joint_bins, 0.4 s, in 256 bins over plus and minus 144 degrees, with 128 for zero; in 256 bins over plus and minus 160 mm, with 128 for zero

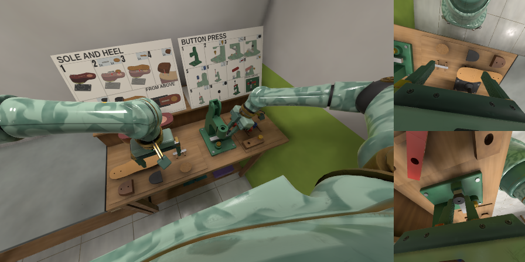R joints 77 67 -101 98 118 -58 -50, 426 -311 74, 3 41 -91, -100 7 0, 25. L joints 97 17 -103 116 113 -93 127, 347 21 182, 0 -1 -100, 0 100 -1, 110. Torso joints 354. Base. Camera 127 -26 601, 55 -21 -81, -35 -94 0

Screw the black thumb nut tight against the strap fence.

126 132 126 140 94 138 184 42 128 128 128 128 128 128 128 255 128 128 128 128
